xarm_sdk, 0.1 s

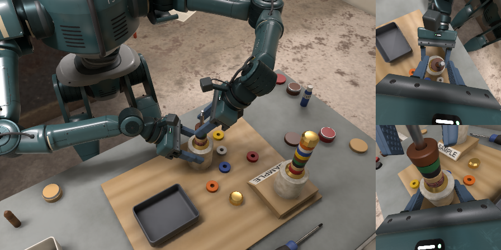R 448 167 70, 34 78 -53, 92 -40 1, 71. L 450 171 172, -31 -47 -82, -84 54 0, 46. Base. Camera 932 -81 784, -60 27 -75, 40 92 0
right.set_servo_cartesian([448.0, 167.5, 69.7, 179.1, -57.8, 67.3])
right.set_gripper_position(552)
left.set_servo_cartesian([449.9, 171.4, 171.7, 179.8, -34.4, -122.9])
left.set_gripper_position(353)
base.move(0.0, 0.0, 0.0)

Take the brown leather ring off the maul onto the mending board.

right.set_servo_cartesian([448.0, 167.5, 69.7, 178.9, -57.9, 67.4])
right.set_gripper_position(476)
left.set_servo_cartesian([449.8, 171.0, 171.7, 179.8, -34.4, -122.9])
left.set_gripper_position(44)
